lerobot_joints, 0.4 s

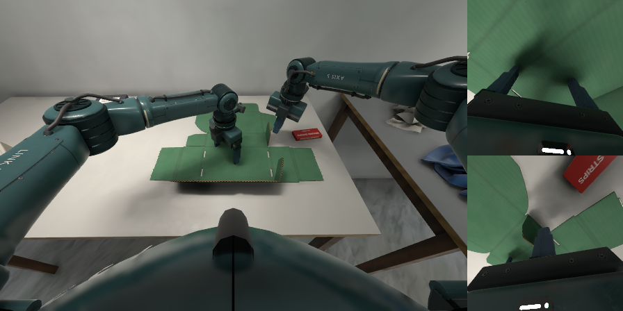R joints 94 23 -110 60 -71 71 -117, 594 -154 62, 1 14 -99, -51 -85 -13, 0. L joints 80 10 -94 67 83 -81 7, 529 25 15, 0 0 -100, -77 -64 0, 99. Torso joints 329. Base. Head 0 49. Camera 105 0 475, 66 0 -75, 0 -100 0
{"right_j1.pos": 93.8, "right_j2.pos": 23.2, "right_j3.pos": -110.3, "right_j4.pos": 60.1, "right_j5.pos": -70.8, "right_j6.pos": 70.6, "right_j7.pos": -116.6, "right_grip.pos": 0, "left_j1.pos": 80.0, "left_j2.pos": 10.3, "left_j3.pos": -93.6, "left_j4.pos": 66.8, "left_j5.pos": 83.1, "left_j6.pos": -81.0, "left_j7.pos": 7.2, "left_grip.pos": 90, "t1.pos": 329.4, "forward.pos": 0.0, "left.pos": 0.0, "turn_left.pos": 0.0, "pan.pos": -0.1, "tilt.pos": 48.7}

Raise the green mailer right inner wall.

{"right_j1.pos": 98.4, "right_j2.pos": 32.2, "right_j3.pos": -117.4, "right_j4.pos": 71.2, "right_j5.pos": -75.3, "right_j6.pos": 70.4, "right_j7.pos": -114.6, "right_grip.pos": 0, "left_j1.pos": 78.9, "left_j2.pos": 9.9, "left_j3.pos": -94.3, "left_j4.pos": 66.0, "left_j5.pos": 82.6, "left_j6.pos": -80.1, "left_j7.pos": 6.7, "left_grip.pos": 91, "t1.pos": 328.6, "forward.pos": 0.0, "left.pos": -0.1, "turn_left.pos": 0.0, "pan.pos": -0.1, "tilt.pos": 48.7}
